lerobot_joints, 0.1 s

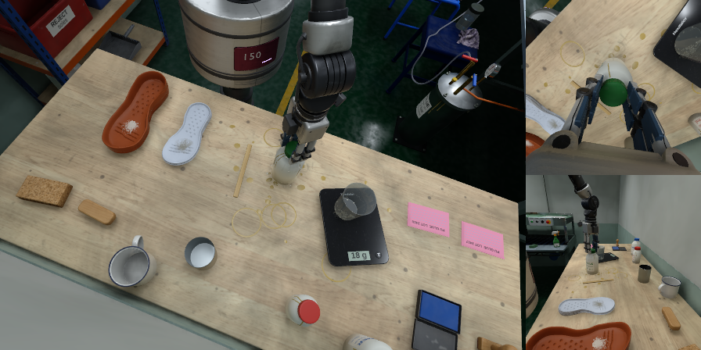R joints 6 42 104 0 34 87, 501 -49 1061, 0 0 -100, 100 -6 0, 43. Torso joints 245. Camera 746 -308 1650, -32 24 -92, 41 91 9
{"j1.pos": 6.0, "j2.pos": 41.8, "j3.pos": 104.4, "j4.pos": 0.3, "j5.pos": 34.2, "j6.pos": 87.3, "grip.pos": 36, "t1.pos": 244.9}

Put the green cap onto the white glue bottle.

{"j1.pos": 6.0, "j2.pos": 41.8, "j3.pos": 104.8, "j4.pos": 0.2, "j5.pos": 33.4, "j6.pos": 87.8, "grip.pos": 28, "t1.pos": 244.6}
